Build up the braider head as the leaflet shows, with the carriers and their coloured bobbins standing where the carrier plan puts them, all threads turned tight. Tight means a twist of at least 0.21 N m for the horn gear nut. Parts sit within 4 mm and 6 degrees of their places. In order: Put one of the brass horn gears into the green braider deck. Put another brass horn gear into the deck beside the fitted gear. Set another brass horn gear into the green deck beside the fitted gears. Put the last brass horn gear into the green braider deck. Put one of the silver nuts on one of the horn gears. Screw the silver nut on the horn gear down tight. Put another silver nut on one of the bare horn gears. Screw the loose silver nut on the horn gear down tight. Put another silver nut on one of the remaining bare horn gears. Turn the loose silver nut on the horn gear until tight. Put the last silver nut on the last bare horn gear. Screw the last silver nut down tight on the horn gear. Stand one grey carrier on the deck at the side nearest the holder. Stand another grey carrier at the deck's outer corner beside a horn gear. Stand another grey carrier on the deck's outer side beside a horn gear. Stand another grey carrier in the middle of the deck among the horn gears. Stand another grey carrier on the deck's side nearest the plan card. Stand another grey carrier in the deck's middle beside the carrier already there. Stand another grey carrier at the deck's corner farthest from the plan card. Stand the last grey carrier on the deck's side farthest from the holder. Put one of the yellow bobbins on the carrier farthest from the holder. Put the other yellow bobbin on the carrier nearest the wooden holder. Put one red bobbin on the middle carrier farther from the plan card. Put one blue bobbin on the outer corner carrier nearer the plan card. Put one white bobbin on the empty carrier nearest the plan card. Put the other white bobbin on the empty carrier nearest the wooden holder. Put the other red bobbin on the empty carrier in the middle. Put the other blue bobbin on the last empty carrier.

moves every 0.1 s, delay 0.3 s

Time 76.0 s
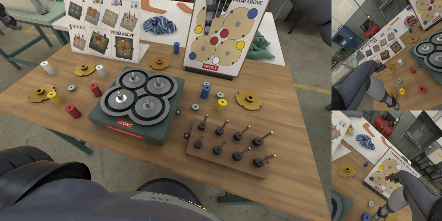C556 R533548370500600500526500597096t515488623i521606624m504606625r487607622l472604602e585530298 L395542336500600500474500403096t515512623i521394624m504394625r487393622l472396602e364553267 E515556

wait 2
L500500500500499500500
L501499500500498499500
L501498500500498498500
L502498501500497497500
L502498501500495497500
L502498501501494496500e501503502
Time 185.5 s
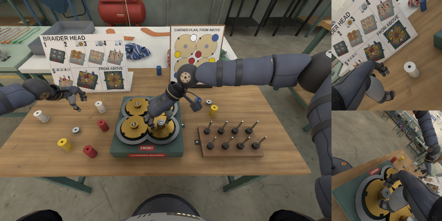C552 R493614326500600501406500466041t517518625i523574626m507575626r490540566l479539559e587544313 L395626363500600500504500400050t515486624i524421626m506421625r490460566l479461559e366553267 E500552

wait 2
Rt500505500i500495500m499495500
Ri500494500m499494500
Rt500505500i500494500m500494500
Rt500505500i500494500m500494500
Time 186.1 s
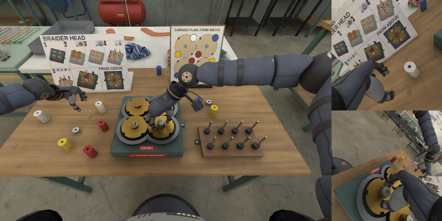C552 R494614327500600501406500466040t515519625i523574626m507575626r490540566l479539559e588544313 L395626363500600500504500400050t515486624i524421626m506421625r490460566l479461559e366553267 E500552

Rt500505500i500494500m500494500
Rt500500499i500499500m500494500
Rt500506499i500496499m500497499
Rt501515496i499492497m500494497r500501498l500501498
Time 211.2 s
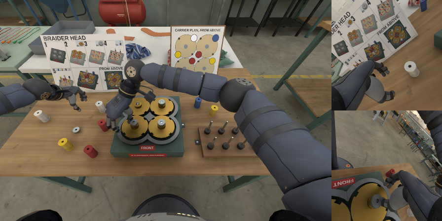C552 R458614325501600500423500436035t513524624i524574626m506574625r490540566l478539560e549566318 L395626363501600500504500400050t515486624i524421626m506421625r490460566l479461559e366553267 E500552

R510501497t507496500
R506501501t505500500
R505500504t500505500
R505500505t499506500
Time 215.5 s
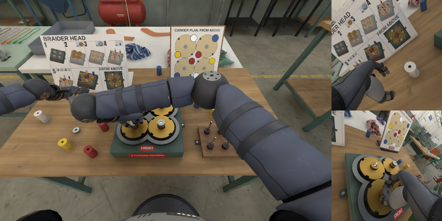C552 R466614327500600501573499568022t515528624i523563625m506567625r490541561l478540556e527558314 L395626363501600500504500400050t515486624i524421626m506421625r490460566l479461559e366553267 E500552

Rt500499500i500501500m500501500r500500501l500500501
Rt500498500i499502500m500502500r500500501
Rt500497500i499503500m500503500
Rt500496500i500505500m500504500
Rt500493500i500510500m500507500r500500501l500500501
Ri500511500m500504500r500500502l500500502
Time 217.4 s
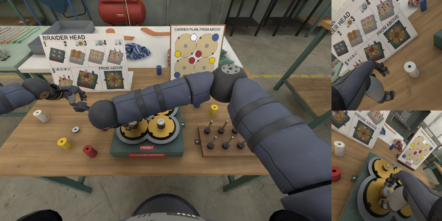C552 R467614327500600500519500598040t515519624i523575625m507574625r490540566l479539559e540558318 L395625363501600500504500400050t515486624i524421626m506421625r490460566l479461559e366553267 E500552

R501499500500463501500
R501500500500484501500
hold
hold
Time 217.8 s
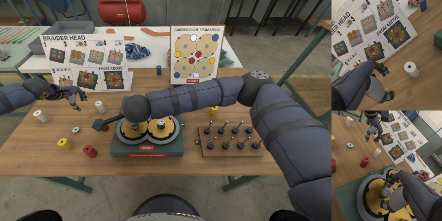C552 R466614327501600500446500584040t515519624i523575625m507574625r490540566l479539559e560561319 L395625363501600500504500400050t515486624i524421626m506421625r490460566l479461559e366553267 E500552

R499500500500500500500
hold
Rt500505500i500497500m500496500
hold
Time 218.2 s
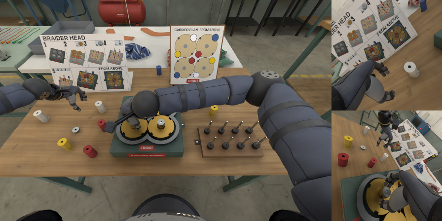C552 R467614327500600500434500575040t515519624i523575625m507574625r490540566l479539559e564561319 L395625363501600500504500400050t515486624i524421626m506421625r490460566l479461559e366553267 E500552

Rm500496500
Rt500504500i500497500m500496500
Rt500499500i500497501m500496501
Rm500496501
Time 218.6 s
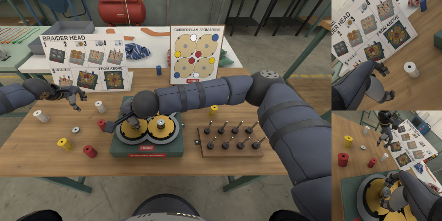C552 R466614327500600500434500575034t515523624i523572625m507572625r490540566l479539559e563561319 L395625363500600500504500400050t515486624i524421626m506421625r490460566l479461559e365553267 E500552

Ri500497500m500495500
Ri500495500m500500499
Ri500495500
Ri500495500
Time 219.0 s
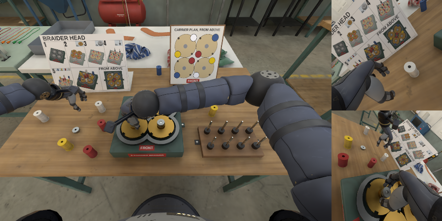C552 R466614327500600500434500575030t515523624i523569626m507567626r490540566l479539559e563561319 L395625363500600500504500400050t515486624i524421626m506421625r490460566l479461559e366553267 E500552

Rt500502500i500499500m500499500
Rt500509498i500496498m499495499r500501498l500501499
Rt501511498i499495498m499494499r500500497l501500497
Rt501511497i499494498
R501500500500504500500t500506499i499497499m500497499r500500497l501501497
R500501500499521500500t500504499r500500497l500500498e484501501
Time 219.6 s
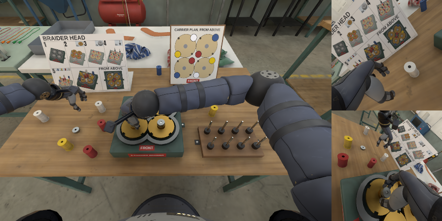C552 R466614327500600500434500575028t515523624i524566626m507567625r490540566l479539559e563561319 L395625363500600500504500400050t515486624i524421626m506421625r490460566l479461559e366553267 E500552

R499501499499538500500r500501498l500501498
R499501500500545500500m500496499
R498501500501546499500t503504500i500498500l500501500
R500501500500546499500t502504500l500500501e455511493
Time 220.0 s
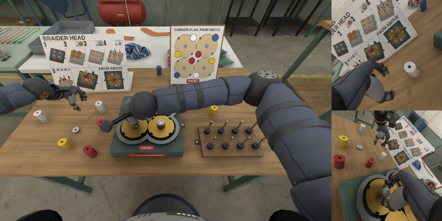C552 R466614327500600500445500583024t514526624i523565625m506566625r490540562l479540556e560561319 L395625363500600500504500400050t515486624i524421626m506421625r490460566l479461559e365553267 E500552

R501502500500546499500m500496499e459502493
R501502500500546499500r499500501e460496492
R501502500500546499500t502505499m500495499e463481493
R501502499500546500500e464470493
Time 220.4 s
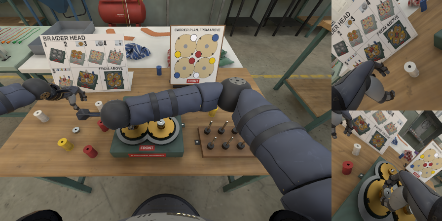C552 R466613327500600500510500600024t514526624i523563625m507567625r490541561l479540555e543566318 L395626363500600500504500400050t515486624i524421626m506421625r490460566l479461559e366553267 E500552

R501502499500542500500e469473492
R500502500499525500500
R500502499499509500500m499494498e495495498
Rt502505499m499493498
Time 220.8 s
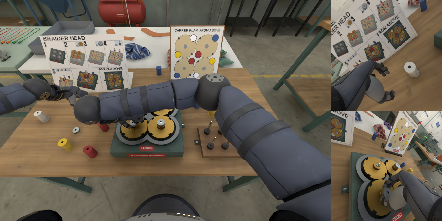C552 R466614327500600501571500570023t515527624i524563625m507567625r490541562l478540556e527558315 L395626363500600500504500400050t515486624i524421626m506421625r490460566l479461559e366553268 E500552

Rt502507499r500500499
R500501498t501505499m499495499
Rt500501500m500499500r500501500
Rt499499500i500501500m500501500r500500501
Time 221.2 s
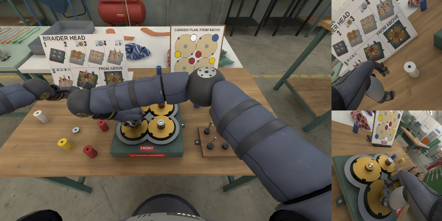C552 R466614328500600501585499552023t515526624i524562625m507567625r490541562l478540556e523554313 L395626363500600500504500400050t515486624i524421626m506421625r490460566l479461559e366553267 E500552

Rt500497500i500502500m500502500
Rt500496500i500504500m500504500
Rt500495500i500506500m500505500
Ri500509500m500506500r500500502l500500502
Ri500509500m500504500l500499502
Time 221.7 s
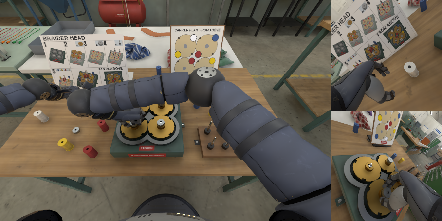C552 R466614327500600500585499552027t515524624i524564625m507569625r490541562l478540556e523554313 L395626363500600500504500400050t515486624i524421626m506421625r490460566l479461559e366553267 E500552

R500500500i500505500m500502500r500500502l501499503
Rt500499500r500500502l500500502
Rr500500502l501500501
R501500499i500499501l500500501
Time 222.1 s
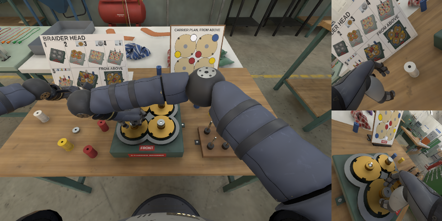C552 R466614327500600500585500553039t515520624i524574625m507575625r490541564l478539558e523554313 L395626363500600500504500400050t515486624i524421626m506421625r490460566l479461559e366553267 E500552

R501500498500495500500
R501500498500478500500
R501500500500461500500e527500510
R502500500500454500500e534508511 Le500501499
R501500500499453500500e539512510
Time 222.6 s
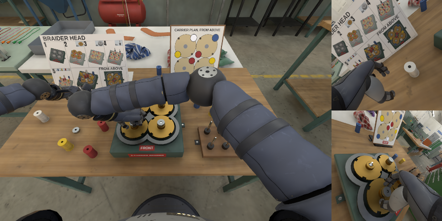C552 R466614327500600500581500559040t515520624i524574626m507575625r490540566l478539560e523554313 L395626363501600500504500400050t515486624i524421626m506421625r490460566l479461559e366553267 E500552

R500499500500452500500e543516508
R500501499500452500500e545522505
R500500500500453500500
R501500500500457501500
